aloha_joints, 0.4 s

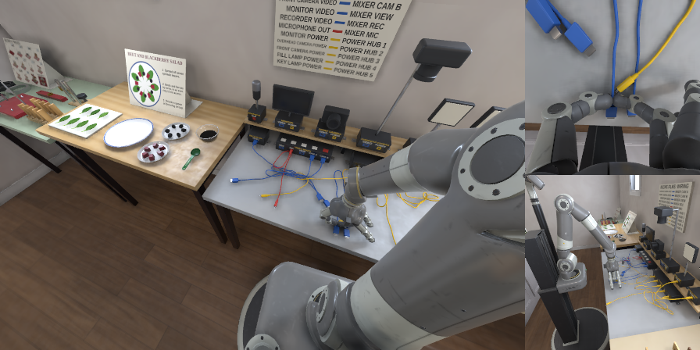R joints 10 6 8 143 -17 36 87, 376 -26 11, 0 -5 -100, -3 -100 5, 0, tips 0 -12 158, 30 119 161, 0 10 160, -30 122 159. Torso joints 658. Base. Head 16 52. Camera 13 177 701, 59 17 -79, 28 -96 0
[0.174, 0.110, 0.142, 2.493, -0.291, 0.632, 1.518, 0.00, 0.000, -0.012, 0.158, 0.030, 0.119, 0.161, 0.000, 0.010, 0.160, -0.030, 0.122, 0.159, 0.658, 0.000, 0.000, 0.000, 0.281, 0.906]

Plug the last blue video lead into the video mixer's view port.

[0.179, 0.042, 0.144, 2.478, -0.284, 0.725, 1.460, 0.00, 0.000, -0.009, 0.156, 0.030, 0.118, 0.162, 0.000, 0.004, 0.158, -0.030, 0.118, 0.162, 0.658, 0.000, 0.000, 0.000, 0.282, 0.906]
